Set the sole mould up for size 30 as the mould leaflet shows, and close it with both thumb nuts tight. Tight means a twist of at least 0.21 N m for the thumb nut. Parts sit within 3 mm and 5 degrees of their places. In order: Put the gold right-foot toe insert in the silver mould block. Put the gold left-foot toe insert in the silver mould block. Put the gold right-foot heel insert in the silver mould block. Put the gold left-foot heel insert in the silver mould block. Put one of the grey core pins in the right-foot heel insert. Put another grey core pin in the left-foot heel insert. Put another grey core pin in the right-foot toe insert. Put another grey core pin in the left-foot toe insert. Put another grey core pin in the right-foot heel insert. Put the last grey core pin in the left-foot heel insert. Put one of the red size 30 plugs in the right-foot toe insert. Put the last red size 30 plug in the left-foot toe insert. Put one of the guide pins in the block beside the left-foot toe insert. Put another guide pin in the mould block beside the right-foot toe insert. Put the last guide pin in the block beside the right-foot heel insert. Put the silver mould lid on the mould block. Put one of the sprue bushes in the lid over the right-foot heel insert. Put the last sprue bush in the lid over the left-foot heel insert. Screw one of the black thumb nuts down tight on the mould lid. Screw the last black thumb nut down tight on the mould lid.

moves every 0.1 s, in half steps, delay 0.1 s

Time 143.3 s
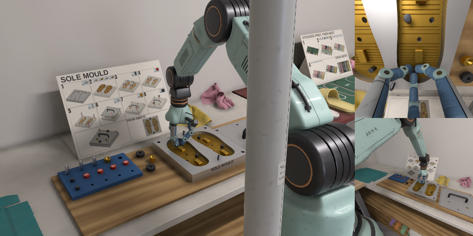C527 R506651510501600501400501491007t500488646i510506646m491505646e534533450

R500500500500502500500t500506497i494496496m507496496
R500500500500504500500t500502499i498498499m502498499
R500500500500500500500t500499500i501500500m499501500
R500498500500496500500t500497500i502502500m497502500
R500494500t500496500i503502500m497502500
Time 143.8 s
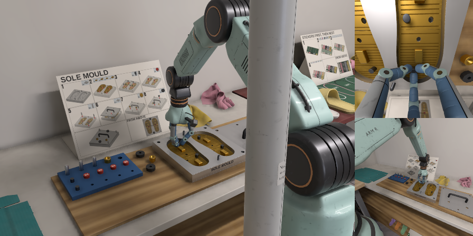C527 R506651510501600501400501492009t500487646i511506646m490505646e534533450

R500490500
R500484500i502501500m497502500
R497476499t500498500i503501500m497502500
R486468488500496500500i502501500m497502500
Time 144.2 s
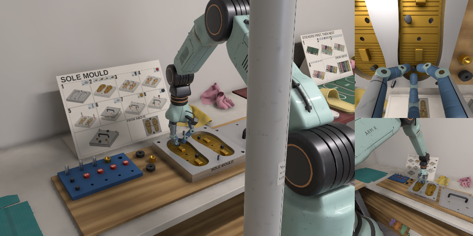C527 R506649510501600501400501490016t500483646i514508646m487507646e535532449

R472464475500494500500
R450470454500490500500
R432480438498486501500
R422488429498484501500
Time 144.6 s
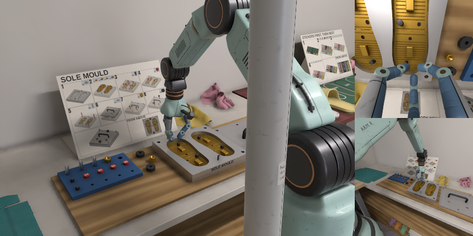C527 R500642504501600501401501486020t500482646i515509646m484509646e533527444

R420494430500484500500
R421500427500484500500
R418500426498484501500
R419500428498484501500
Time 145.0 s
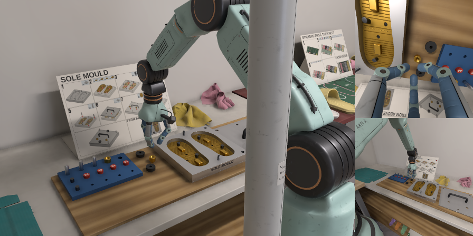C527 R483641489501600502403501474020t500482646i515509646m484509646e525524436

R421500427499484503500
R422500429499484503500
R421500427498482501500
R422500429498482501500
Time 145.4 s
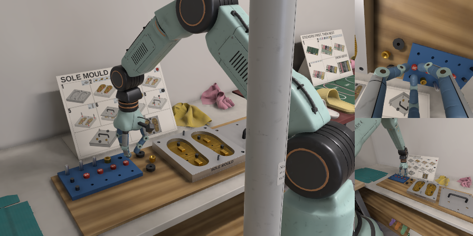C527 R465641473500600501407501463020t500482646i516509646m484509646e517524429

R419500428499484503500
R419502428501484502500
R422506429500484500500
R425512432498484501500
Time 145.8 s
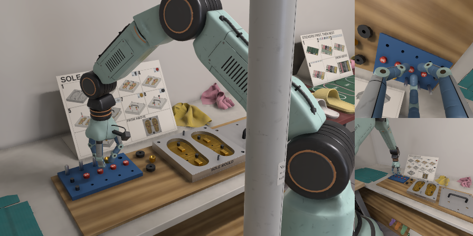C527 R448641457500600501413500451020t500482646i515509646m484509646e509527422

R429518437499486503500
R451524456499490503500
R471528473
R489518490500498500500
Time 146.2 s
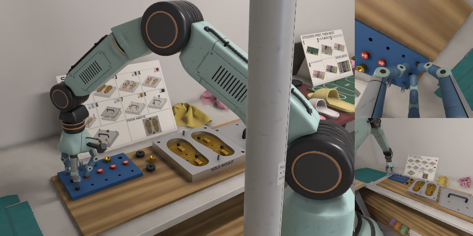C527 R434645444500600501418500443020t500482646i515509646m484509646e500533416

hold
hold
hold
hold
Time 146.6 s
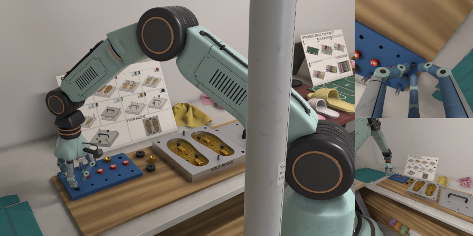C527 R433647443500600501419500442020t500482646i515509646m484509646e499535416

hold
R501500502
hold
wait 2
R499512498
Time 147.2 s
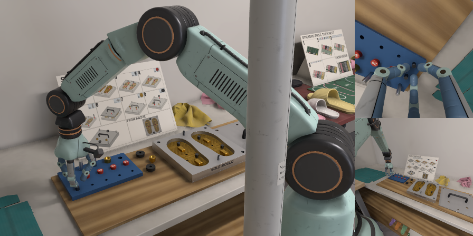C527 R433647443500600501419500442020t500482646i515509646m484509646e499535416

R499522498499498503500
R500524500
R500520500500500500500t500505500i496498500m504498500
R500514500
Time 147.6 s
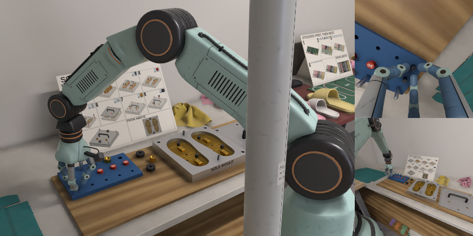C527 R433650443498600500419499441020t500482646i515509646m484509646e498537416

R498506501i496498500m504498500
Rt500505500i496498500m504497500
Ri496498500m504497500
Rt500502500i496498500m504497500
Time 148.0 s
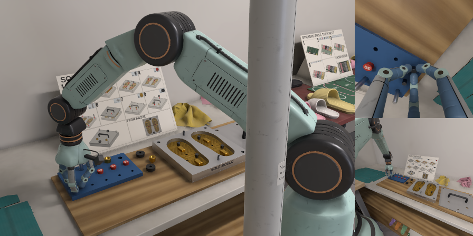C527 R432652443499600500419499442011t500487646i512507647m488507647e497538417

Rt500502499i498498499m502499499
Rt500505497i494496496m506497496
Rt500509495i490494493m510495493
R500498500t500509495i489494493m511494493
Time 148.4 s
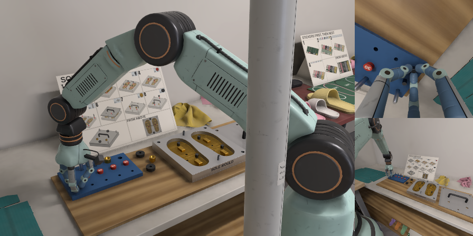C527 R432652443499600500419499441008t500488647i511506647m489506647e497538417

R500492500
R500484500t500508496
R500476500
R509472505
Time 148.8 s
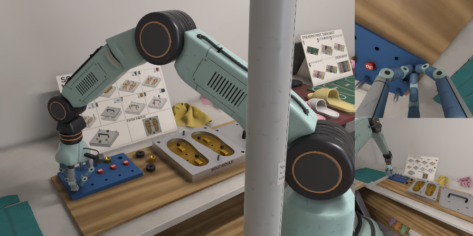C527 R433651443499600500419499442007t500489646i510506646m490506646e498537416

R525470513
R546470526
R571478539
R586488548
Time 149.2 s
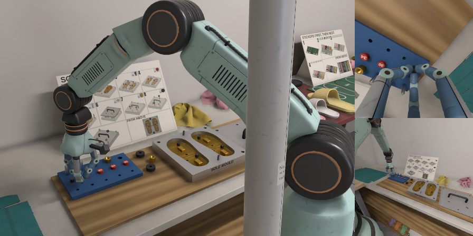C527 R438644446499600500419499441007t500489646i510506646m490506646e502531417

R591494550
R592496552
R592498552
R589500551
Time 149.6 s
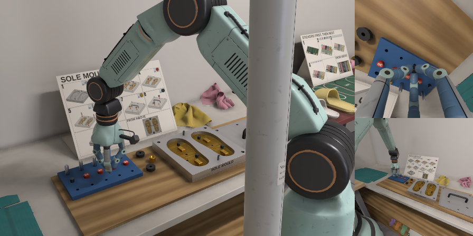C527 R457643457498600500419499441007t500489646i510506646m490506646e513523422

R589500551
R591500550
R590500548
R593500549
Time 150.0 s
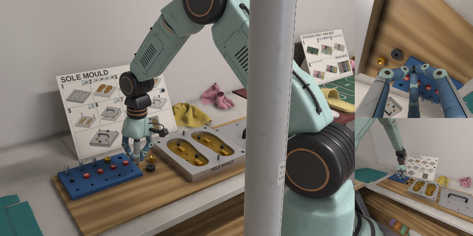C527 R477643468498600500419499441007t500489646i510506646m490506646e522518427

R592500552
R589498551
R591500550
R591500550501500497500
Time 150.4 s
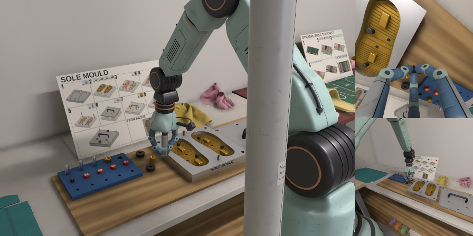C527 R497643479498600500419499441007t500489646i510506646m490506646e532516432

R592500552
R592500552
R591502550
R589504549
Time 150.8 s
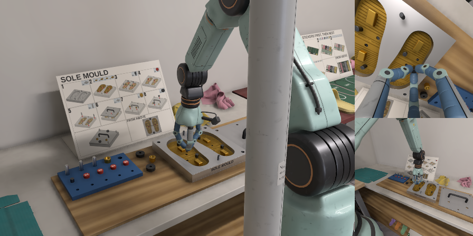C527 R516643490499600500419499441007t500489646i510506646m490506646e541516437

R583506547
R571510539
R549514527
R528514514
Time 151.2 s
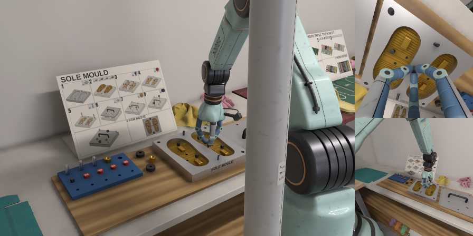C527 R534644500499600500419499441007t500489646i510506646m490506646e549518443

hold
hold
hold
R500500500
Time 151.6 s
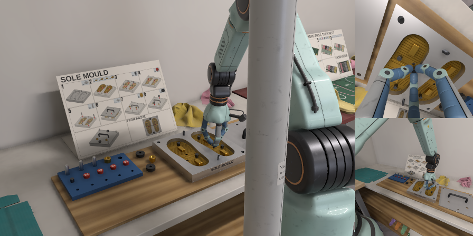C527 R538646502499600501419500441007t500489646i510506646m490506646e550519445

hold
R501508502
R501516502
R501516502
R499512503
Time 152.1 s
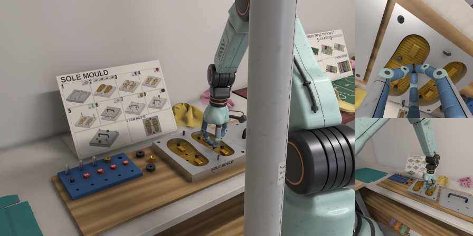C527 R538647502500600500419500441007t500489646i510506646m490506646e550520446

R500510500
R500510500
R500510500
R500512500i490493494m509494495
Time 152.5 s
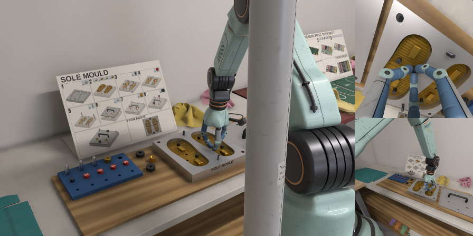C527 R538650502500600501419500441007t500489646i510506646m490506646e550522447

hold
hold
hold
R500502500500504500500t500504498i495497497m505497497
